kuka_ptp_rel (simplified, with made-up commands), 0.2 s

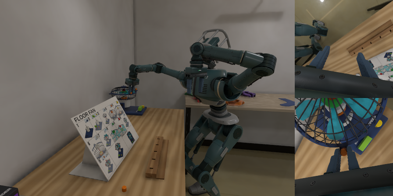R joints 115 52 -111 84 -90 94 -76, 524 -385 207, 8 -25 -97, -97 -25 -2, 17. L joints 152 59 -125 107 -56 102 141, 367 302 331, 1 -1 -100, 99 16 1, 68. Torso joints 301. Base. Camera 913 1060 507, -34 -91 -23, -94 35 0

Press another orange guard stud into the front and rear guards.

R: PTP_REL {A1 -0.48, A2 0.11, A3 -0.10, A4 0.10, A5 -0.23, A6 -0.50, A7 0.10}
R: GRIP(0.0)
L: PTP_REL {A1 -0.03, A2 -0.07, A3 0.01, A4 -0.08, A5 0.02, A6 0.00, A7 -0.02}
